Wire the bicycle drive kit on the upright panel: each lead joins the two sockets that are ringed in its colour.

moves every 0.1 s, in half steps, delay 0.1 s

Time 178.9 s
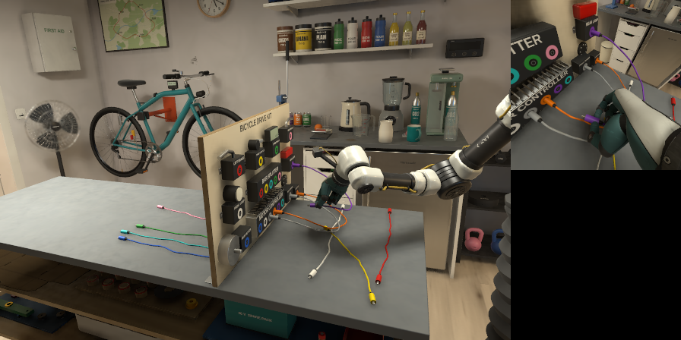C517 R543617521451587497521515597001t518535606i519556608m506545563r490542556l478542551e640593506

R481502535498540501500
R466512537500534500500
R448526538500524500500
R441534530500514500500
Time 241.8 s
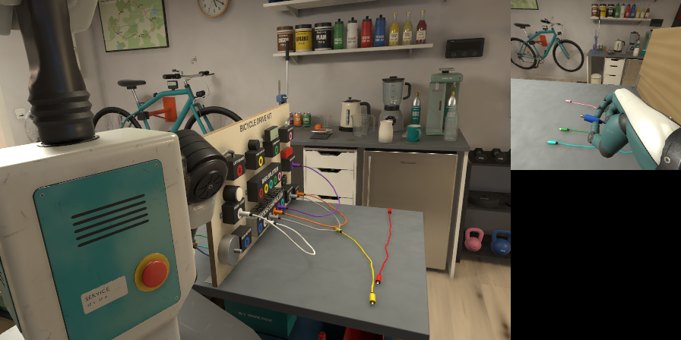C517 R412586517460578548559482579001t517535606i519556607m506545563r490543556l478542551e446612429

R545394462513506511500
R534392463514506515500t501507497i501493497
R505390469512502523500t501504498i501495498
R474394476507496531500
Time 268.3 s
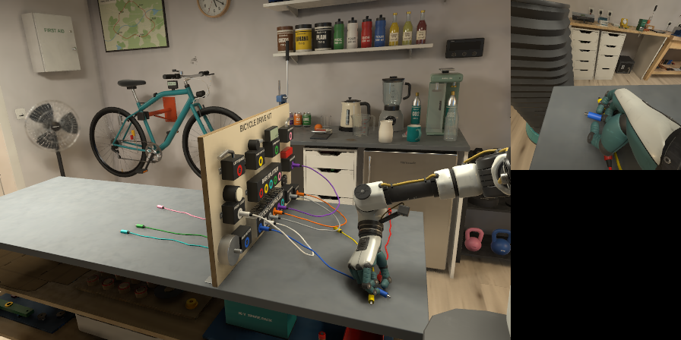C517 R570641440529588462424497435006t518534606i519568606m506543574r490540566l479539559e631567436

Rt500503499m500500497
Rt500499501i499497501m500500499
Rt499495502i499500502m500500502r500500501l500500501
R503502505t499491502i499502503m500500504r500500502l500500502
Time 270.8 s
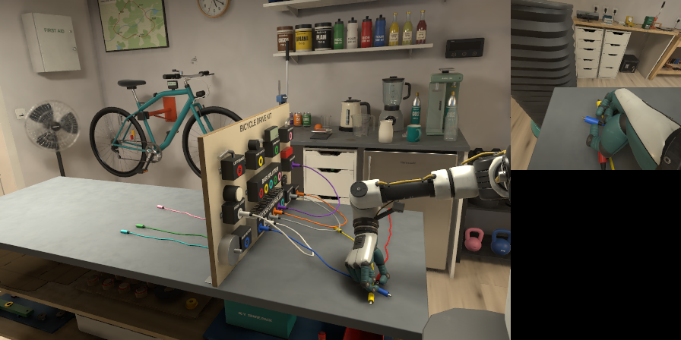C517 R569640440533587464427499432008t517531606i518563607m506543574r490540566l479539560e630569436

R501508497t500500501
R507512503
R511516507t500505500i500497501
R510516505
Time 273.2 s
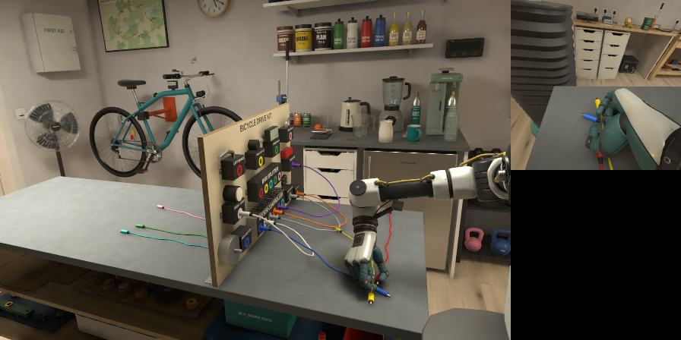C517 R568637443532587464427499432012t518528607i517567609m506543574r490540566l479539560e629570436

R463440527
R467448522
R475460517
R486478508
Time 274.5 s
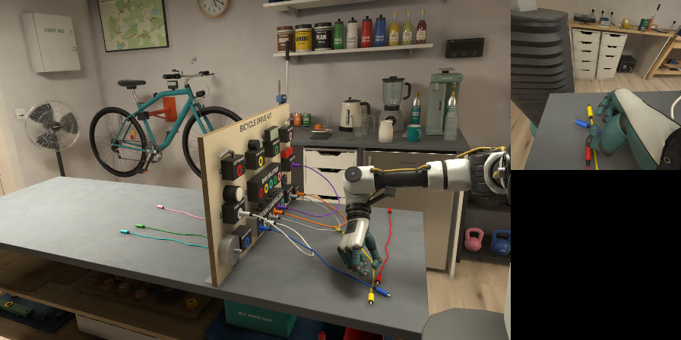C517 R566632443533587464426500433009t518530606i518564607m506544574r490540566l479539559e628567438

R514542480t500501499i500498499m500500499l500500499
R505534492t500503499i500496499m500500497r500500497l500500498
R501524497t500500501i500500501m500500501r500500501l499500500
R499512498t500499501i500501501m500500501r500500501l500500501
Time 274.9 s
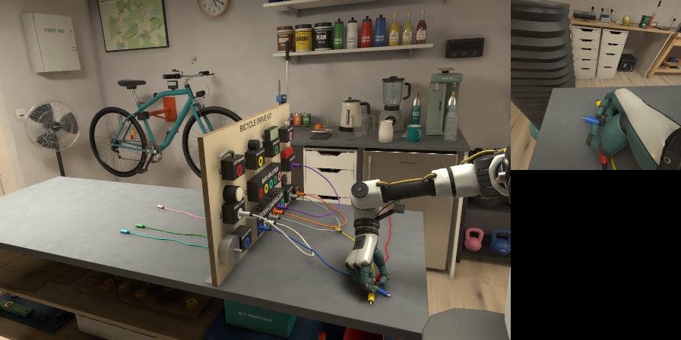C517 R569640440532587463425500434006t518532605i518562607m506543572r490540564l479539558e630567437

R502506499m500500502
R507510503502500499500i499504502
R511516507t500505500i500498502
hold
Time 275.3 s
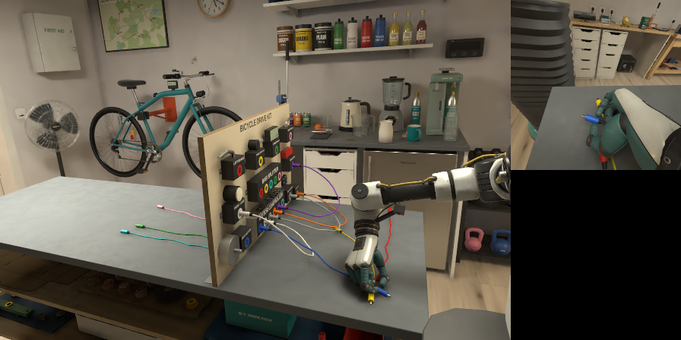C517 R569641441531587463425498434007t518531606i519563607m506543574r490540566l479539560e630570436

Ri499497501
R507516500t500503500i499495500
hold
hold
Rt500496500
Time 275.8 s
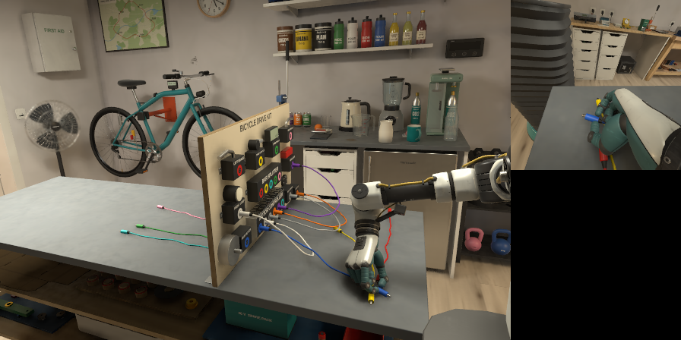C517 R569641441530588462425497433001t518536607i519563608m506543574r490540566l479539560e630570436

hold
hold
Rt500494500i499504500
Ri498504500
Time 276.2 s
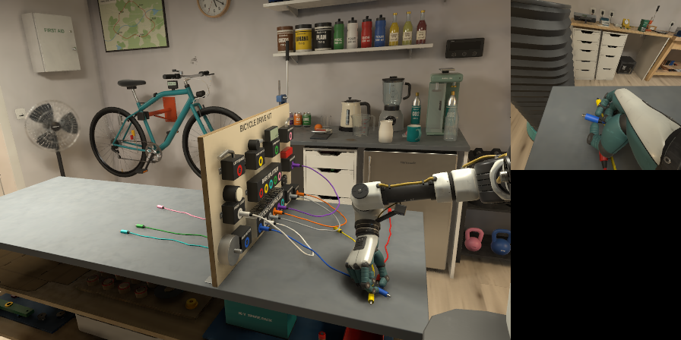C517 R569641441530588462425497433006t518532607i519563608m506543574r490540566l479539560e630570436

Ri498504501
hold
R502510499
R502498499i497501503
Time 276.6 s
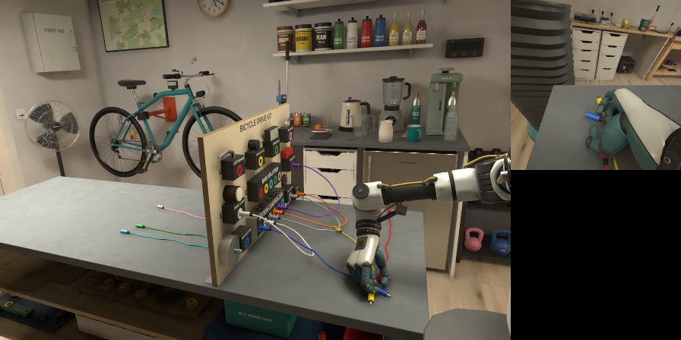C517 R569641441530588462425497433012t518528607i518566606m506543574r490540566l479539560e630570436

R498486501
R486468511
R469452518
R460438526i500499499
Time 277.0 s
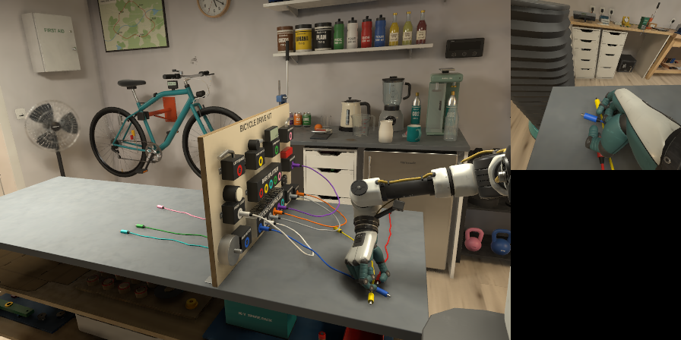C517 R568637443531587463425499434013t518528607i517568609m506543574r490540566l479539560e630568437

R462440525
R468448524i500498499
R476462519i500499499
R487478510
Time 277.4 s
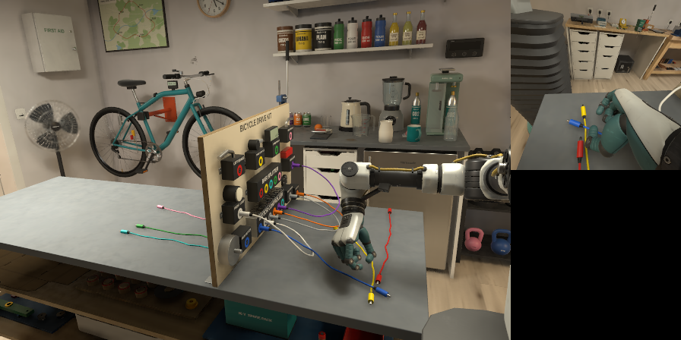C517 R561627448532587463425500434012t518528607i517567608m506543574r490540566l479539560e625571438

R495490503
hold
hold
R515510482t500502500i500498500
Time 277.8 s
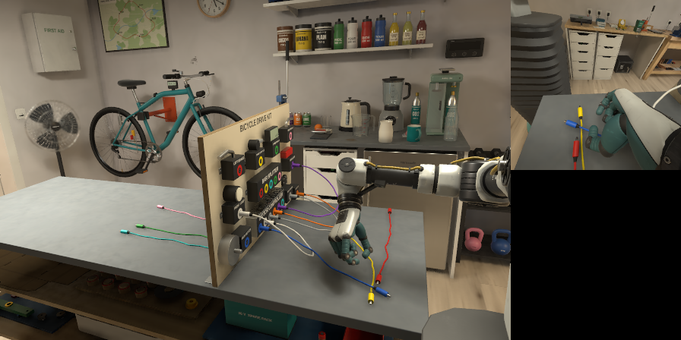C517 R560625450532587463425500434012t518528607i517566608m506543574r490540566l479539560e622572438

R531526465t500502499
R542542454t500504498i501496498m500500498r500500498l500500498
R541548455t499500500i500499500m499500500r501500500l501500500
R529548466t500502499i501497499m500500499r500500499l500500499
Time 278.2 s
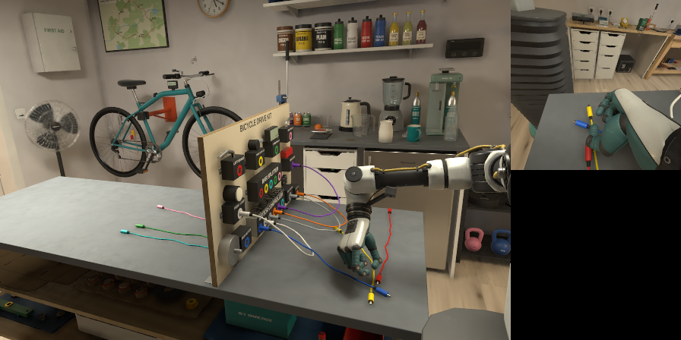C517 R565632443532587464425500434008t518530605i518563607m506543573r490540565l478539559e628565438

R516544481t500499501i500500501m500500501r500500501l500500501
R505534492t500502499i500497499m500500499r500500499l500500499
R501524497t500499501i499501501m500500501r500500501l500500501
R499512498
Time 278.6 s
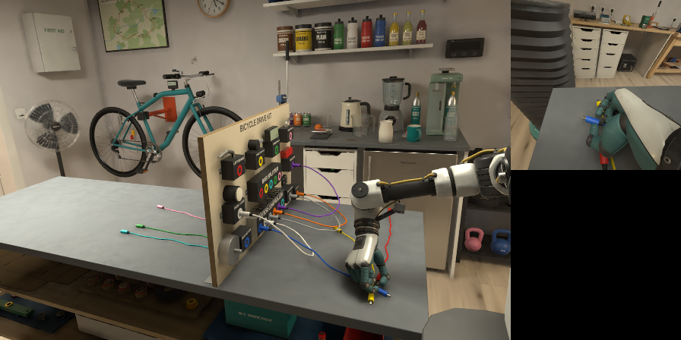C517 R568640440532587463425500434006t518531606i518562607m506543573r490540565l478539559e630567437

R500506500t500499501
R508510505
R511516507t500505500i500497502
Ri500497501
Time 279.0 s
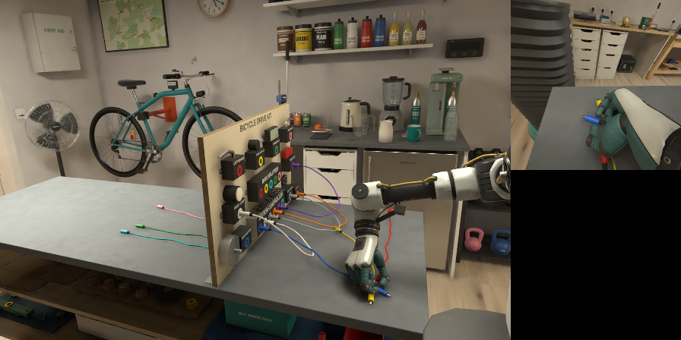C517 R569641440531588463425498434008t518530607i518563607m506543574r490540566l478539560e630570436

R507516503i500496501
Rt500503500i500496500
hold
hold
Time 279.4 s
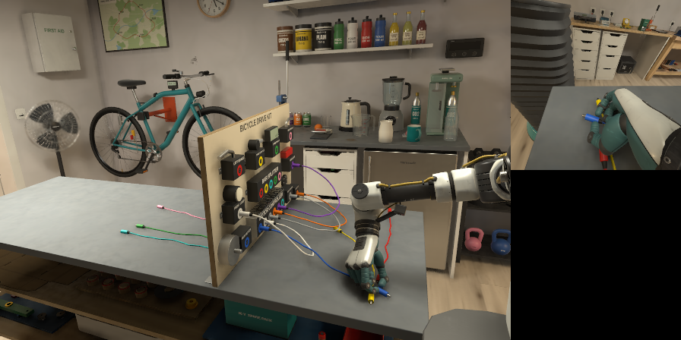C517 R569641441530588462425497433002t518536607i519563607m506543574r490540566l478539560e630570436

Rt500496500
hold
hold
Rt500494500i499504500
Ri498505500
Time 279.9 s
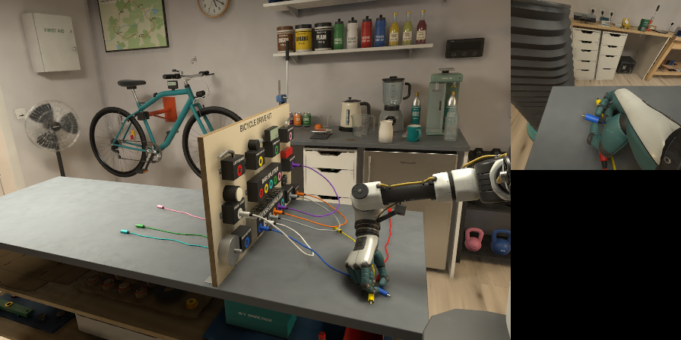C517 R569641441530588462425497433005t518533607i519563607m506543574r490540566l478539560e630570436

hold
Ri498503502
R502508499i498502503
R502498499i497501503
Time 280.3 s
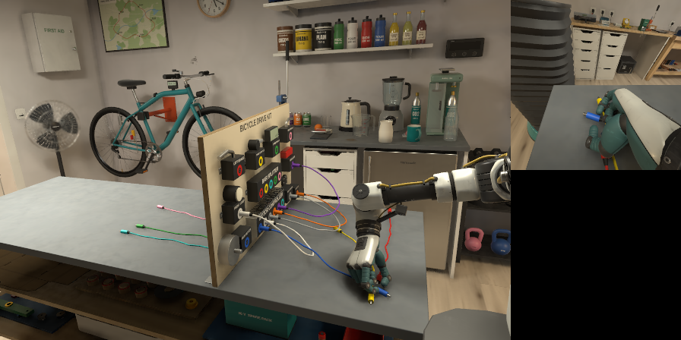C517 R569641441530588462425497433012t518528606i519566606m506543574r490540566l478539560e630570436

R497484502i497501503
R483468510
R469452518
R463440527i500498499
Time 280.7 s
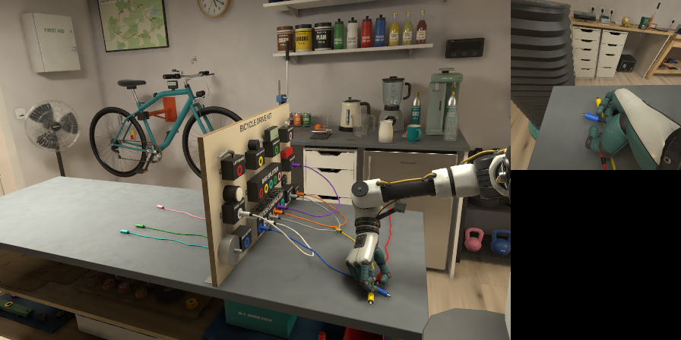C517 R569639442531587463425499434013t518528607i517568609m506543574r490540566l478539560e630568437

R463440527
R466448525
R474460518
R486478508
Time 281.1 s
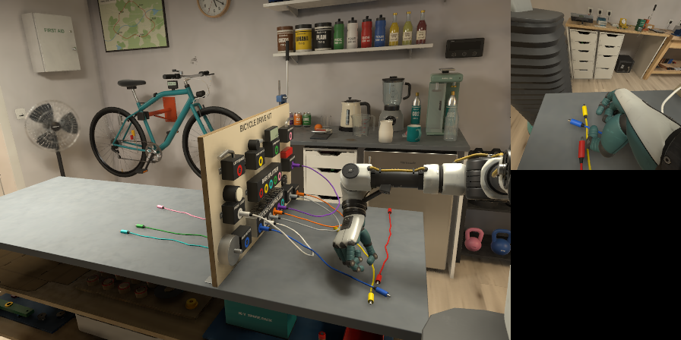C517 R561628448532588464425500434012t518527607i517566608m506543574r490540566l478539560e624571438

hold
hold
hold
R515510482t500502500i501497500
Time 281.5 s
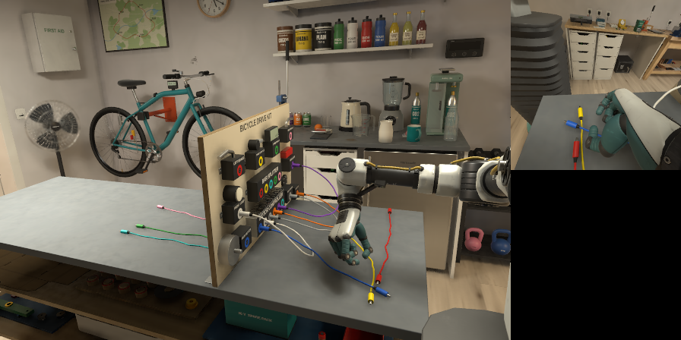C517 R560625449532587463425500434012t518527607i517566608m506543574r490540566l478539560e623572438

R530526468t500502499i501497499l501500499
R542542456t500504499i501495498m500500498r500500498l501500498
R542548456t500500499i500498499m500501500r500500499l501500500
R530548468t500502499i500497499m500500499l500500499
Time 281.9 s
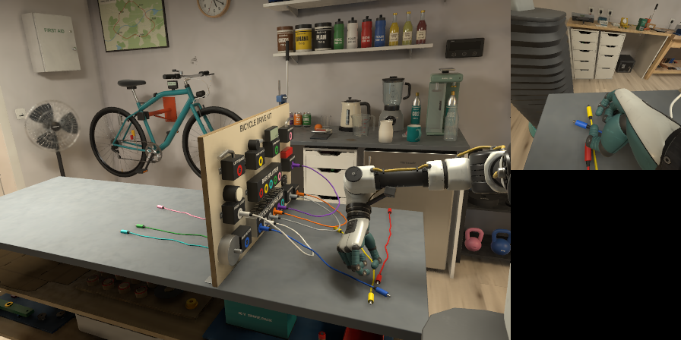C517 R565632443532587464425500434008t518530606i518562607m506543573r490540565l479539559e628566438

R515542482t500500501i500502501m500500501r500500501l500500501
R505534492m500500501
R501524497
R499512498
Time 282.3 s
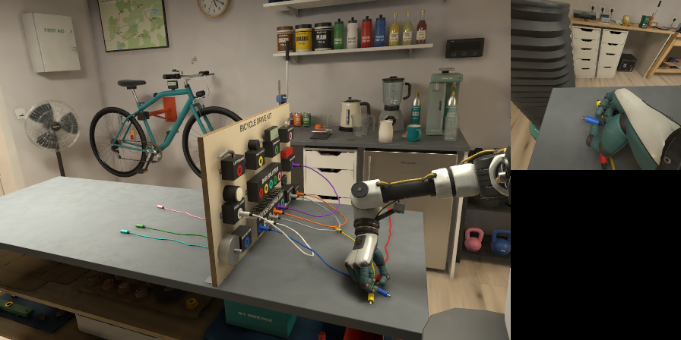C517 R568640440532587463425500434008t518531606i518563608m506543574r490540566l479539559e630567437

R502506499i499501501
R508510505
R512514509t500505500i499497502
R510516508i500496501
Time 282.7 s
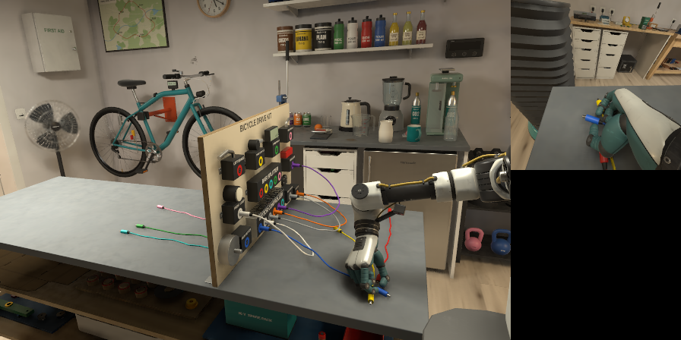C517 R569641441531587463425498434008t518531607i519564607m506544574r490540566l479539559e630570436

R507516503i500496501
Rt500502500i500496501
hold
Rt500501500i499497501
Rt500496500i499496501
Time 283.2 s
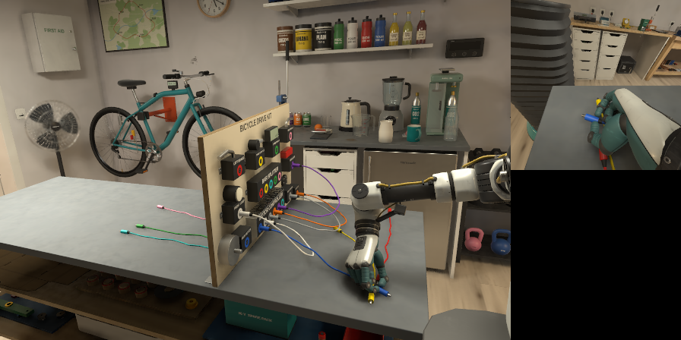C517 R569641441530588462425497434001t518536607i519560607m506544574r490540566l479539559e630570436

hold
hold
Rt500500499i499500500
Rt500502499
Rt500500499i499502500
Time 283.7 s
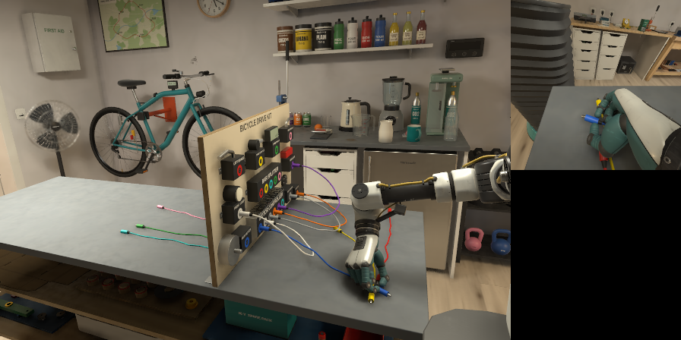C517 R569641441530588462425497433004t518532607i519560607m506544574r490540566l479539559e630570436

Rt500496500i499504501
Rt500494501i499505501
hold
Ri498505503
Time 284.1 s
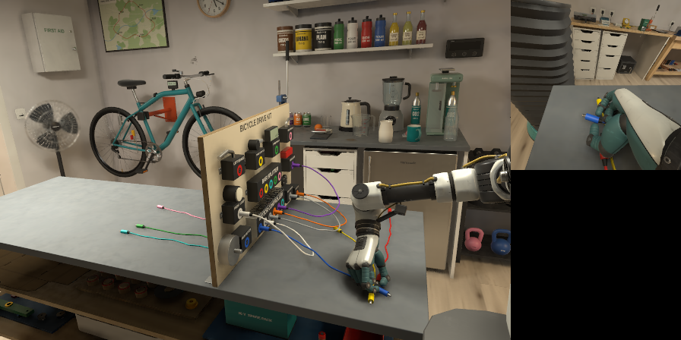C517 R569641441530588462425497433008t518530606i519563606m506544574r490540566l479539559e630570436

R503508498
R502498499i498505504
R498484501i497505504
R485468509i497504503
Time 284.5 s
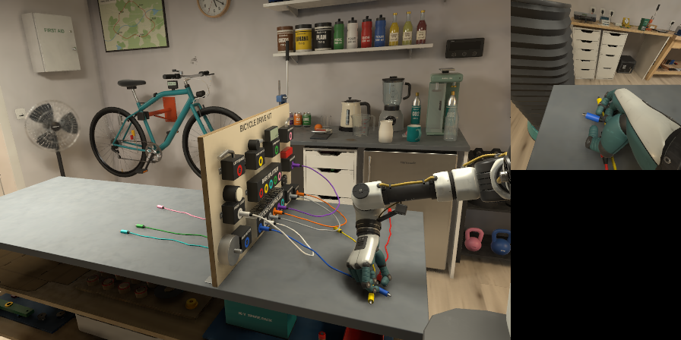C517 R570641442530588463425498434012t518528607i519565607m506544574r490540566l479539559e630569436

R469450518i498501501
R462440525i500498499
R462440525i501497498
R468448524
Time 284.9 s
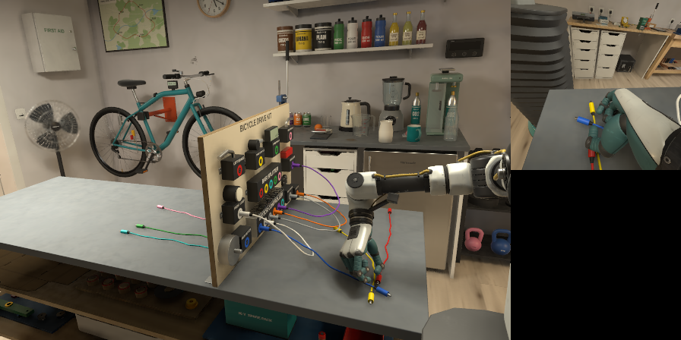C517 R565633445532587463425499434014t518527607i517569610m506544574r490540566l479539559e628569437

R475460520
R485478509
hold
hold
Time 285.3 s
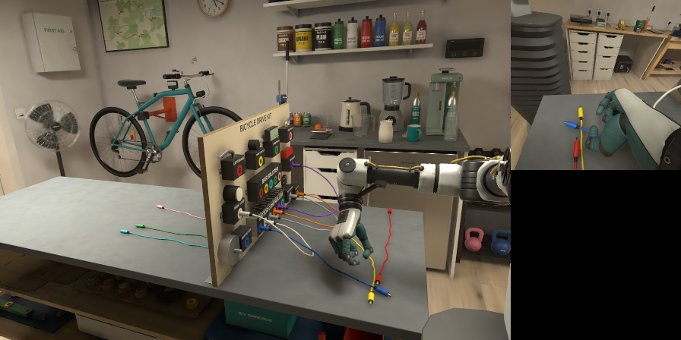C517 R560625450532587464425500434013t518527607i518566608m506544574r490540566l479539559e623572438

hold
R514508485
R528518469
R540530458
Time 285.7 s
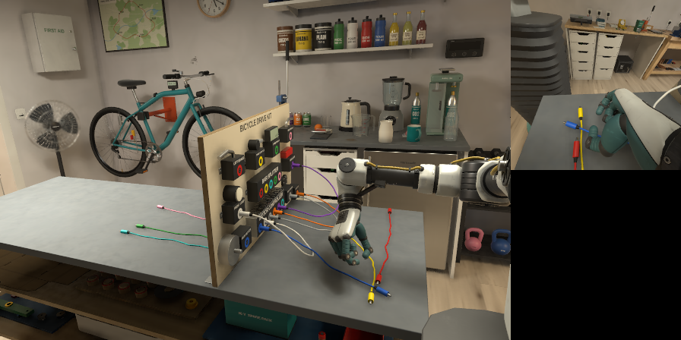C517 R560626449532587463425500434013t518527607i518566608m506544574r490540566l479539559e623571438

R541534455
R542542456
R537544461
R522540475
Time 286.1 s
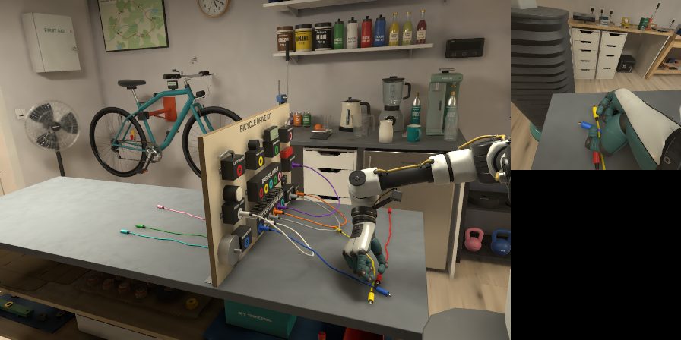C517 R568633441532587464425500434012t518527607i518566608m506544574r490540566l479539559e630558440

R508530490
R499520498
R499516498
R499512498
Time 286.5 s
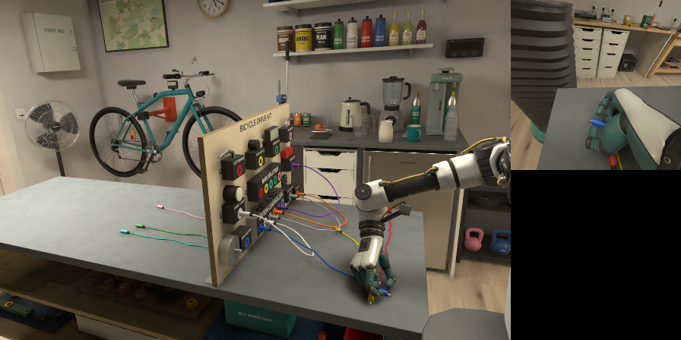C517 R571640438532587463425499434012t518527607i518566608m506544574r490540566l479539559e631561438

R501510497
Rt500504500i500495500
hold
Ri500495500
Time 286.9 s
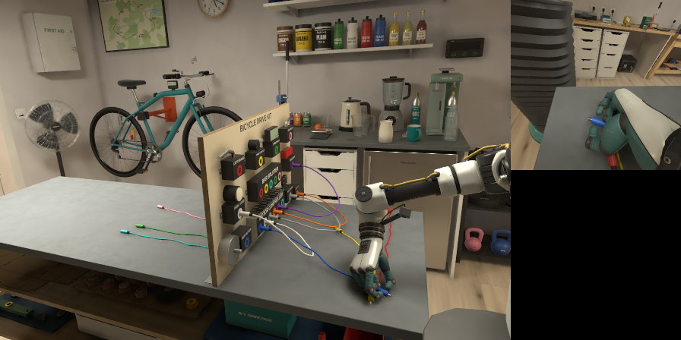C517 R571641438531588463425498434011t518528607i518565608m506543573r490540566l479539559e632565437

Rt500503500i501495500
R503508498i501495500
Rt500502500i501495500
Rt500503500i500495500
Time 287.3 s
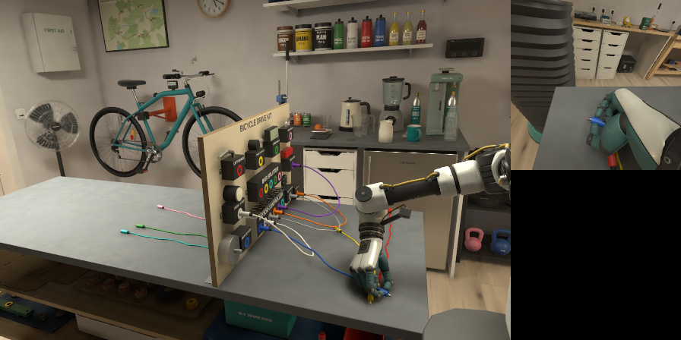C517 R570642438530588463425498434003t518533607i519558608m506543573r490540566l479539559e632565437

Rt500499499i500499499
Rt500502498i500498498m500501500r500500499l500500499
Rt501504497i501496497m500500497r500500497l500500497
Rt501506497i501495497l501500497
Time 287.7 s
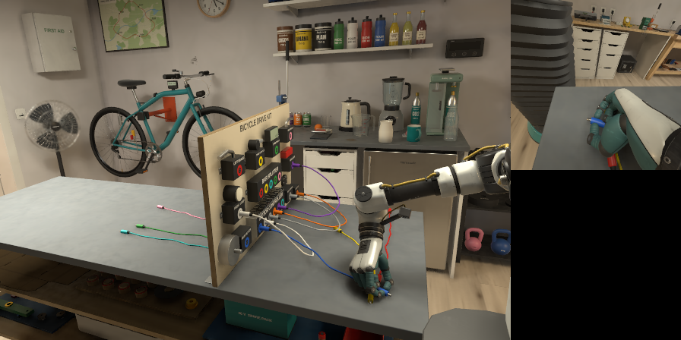C517 R570642438530588463425498434002t518533606i519557608m506543573r490540566l479539559e632565437

Rm500500497r500500497
Rt500506497i501494497m501500497r500500497l501501498
Rl501500498
Rm501500497r500500497l500500498
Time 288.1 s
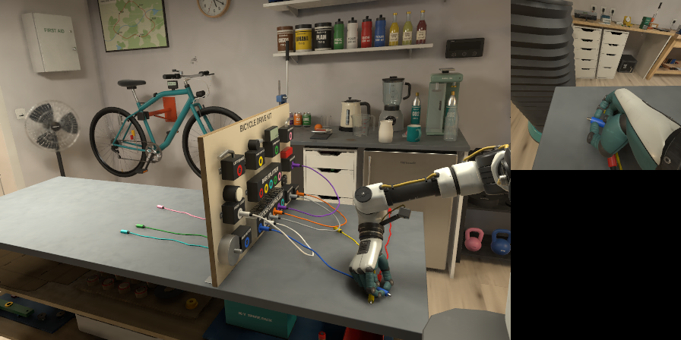C517 R570642438531588463425498434001t518534606i519556607m506544570r490540562l479539556e632565437

Rm500500497r500500497l500500498
hold
Rm500500497r500501498l500501498
R506502499
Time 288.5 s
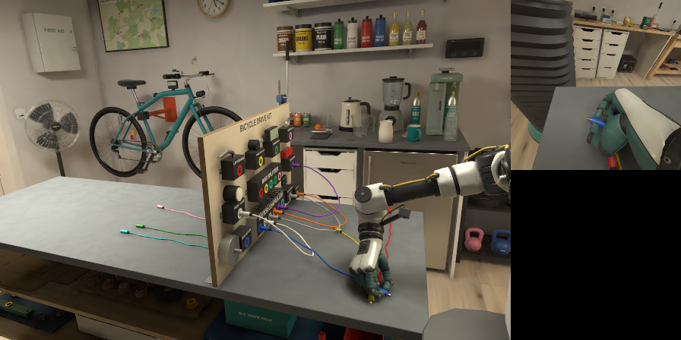C517 R570642438531588463425498433002t518534606i519556607m506545568r491540559l479540553e632565437

R506494499
R511490503m500500497r499501499l500501499
R519490512
R520496514t500503498i501495498m500500497
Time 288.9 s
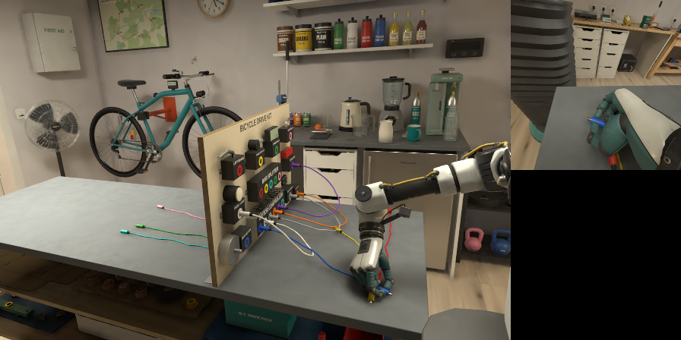C517 R571641438532588463425499434002t518534606i519556607m506545566r490541558l479541552e632563438

R512506509t499502499i500497499m500499499r500502499
R504512500t500501499i500498499r500501500
Rt500501500i500500499m500500501r500499500
Rt500498500i500502500m500501501
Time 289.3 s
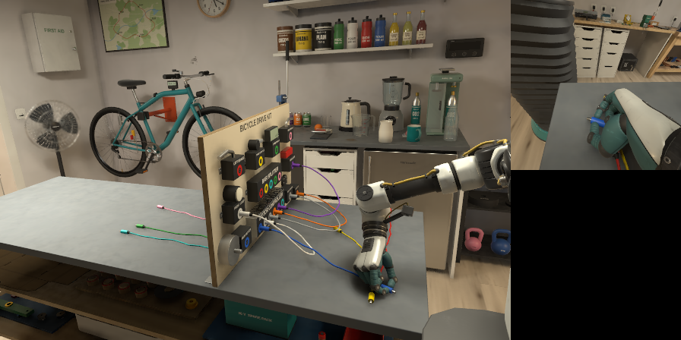C517 R574642440532587463425499434002t518534606i519556607m506545564r490542557l478541551e632562438

Rt500495502i500504501r500499500
Rt500494502i500505501
Rt500495501
Ri499503500
